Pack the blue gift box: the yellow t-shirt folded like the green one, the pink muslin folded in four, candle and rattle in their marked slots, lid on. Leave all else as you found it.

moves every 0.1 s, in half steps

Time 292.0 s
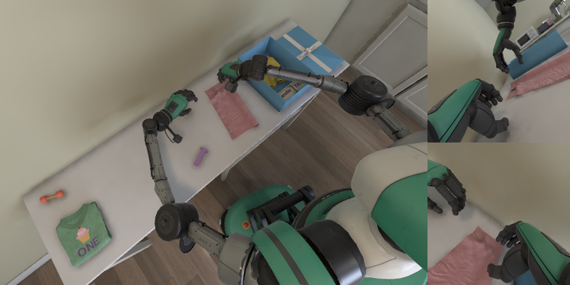C570 R514666376498600503437497577050t515515624i521579625m504580625r487580622l473582609e614624337 L475678361537579549453561437035t515478624i521428625m504428625r487428622l472426609e474644247

hold
hold
hold
R505504497500502500500m500499500 L501496496497496503500
R511508493500504500500t500501500r500499500l500499500 L506494492493492504500i500499500m500499500r500499500l500499500
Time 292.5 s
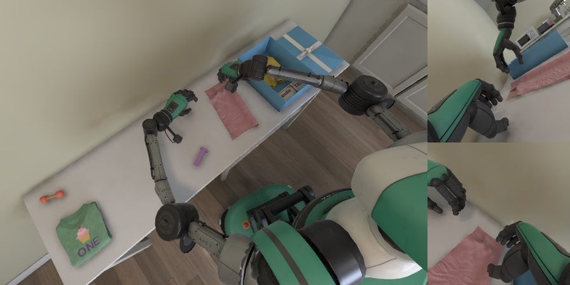C570 R514666376498600503437497578050t515515624i521579625m504580625r487580622l473582609e614624337 L476677361536579549453561436035t515478624i521428625m504428625r487428622l473426609e474644247

R518514489498506499500i500499500e517502504 L511490485491488506500
R524518488498506499500t500500501i501500500r500498500l500499500e520502505 L514488482489484507500t500501500i500499500m500499500r500499500l500499500
R525520486498506499500t500504500i500498500m500498500 L514486480487482507500m500499500r500499500
R525520486500506500500t500501500i500499500m500499500l500499500 L516486482487484507500t500502500i500499500m500499500r500499500l500499500
R525522486500508500500t500505500i500497500m500498500 L516486482487484507500t500501501
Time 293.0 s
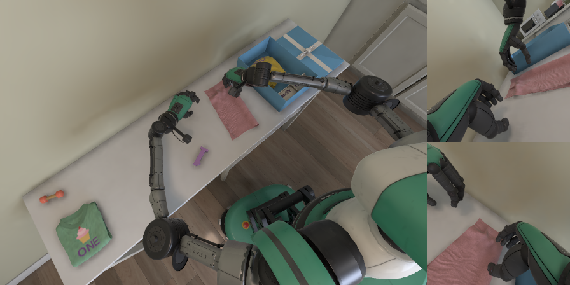C570 R519670373499600502441498581045t515517624i521578625m504578625r488578622l473581609e619626338 L478675356525585545459552425037t515479624i521427625m504427625r487426622l473425609e468639236

R525522486498508499500t500499500i500499500m500499500r500499500l500498500 L516488482487484507500t500502501i500499500m500499500r500499500l500499500
R523520486498508499500t500499500i500499500l500499500 L514486482487484507500l500499500
R522520488500506498500 L516486482487484507500i500499500m500499500r500499500l500499500
R518518489500506498500 L517488484485484506500l500499500
R513516493 L519492485484484504500i500499500m500499500r500499500l500499500
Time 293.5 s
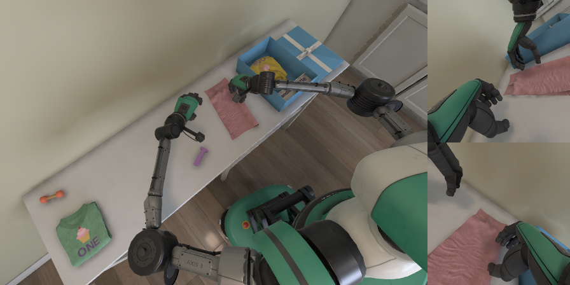C570 R525676370500600501446499584045t515517624i521576625m504577625r488577622l473579609e624629338 L482673351514592538468540414040t515481625i521426625m504426625r487425622l473423609e463629231

R507512496 L518494488484482504500
R506512499500502500500 L518494488484482504500t500501500i500499500m500499500r500499500l500499500
R506512499 L518494489484482504500e495476505
R505512497500504500500 L518496488482482502500i500499500m500499500r500499500l500499500
R503512497 L518494488482482502500
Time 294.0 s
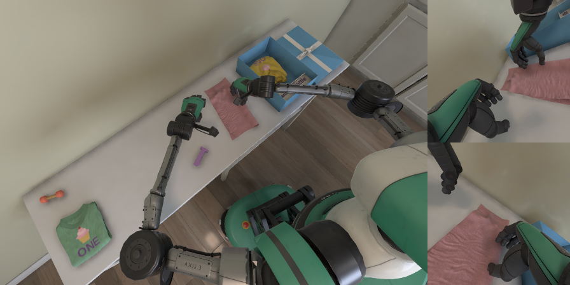C570 R526679369500600501448499586045t515517624i521576625m504577625r488577622l473579609e625631338 L486672348506596526481527406042t515482625i521425625m504424625r487424622l473422609e462623231

R501510498500502500500 L516496490484484504500
R501510498 L513496493488486503500
R503506497 L509498494490490502500
hold
L501498498
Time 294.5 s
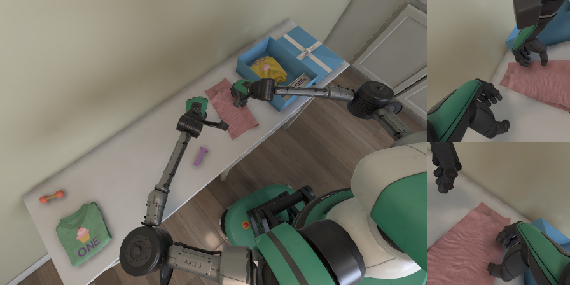C570 R527681368500600501449499586045t515517624i521576625m504577625r488577622l473579609e625632337 L488672346501599517491517402043t515482625i521424625m504424625r487424622l473422609e462622233

R500500500
hold
hold
R498504499500502500500
R495506497500502502500
hold
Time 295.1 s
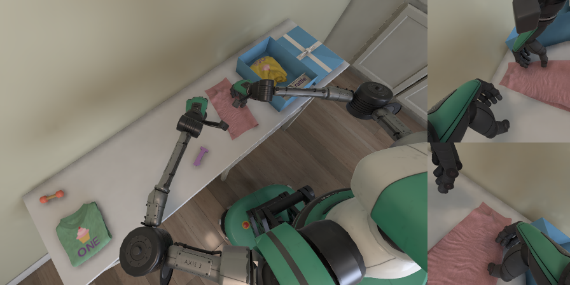C570 R526682368499600501450499586045t515517624i521576625m504577625r488577622l473579609e625632337 L488671346501599517490517402043t515482625i521424625m504424625r487424622l473422609e462622233

hold
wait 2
R500502500
R500506500
R500508500
R502508500
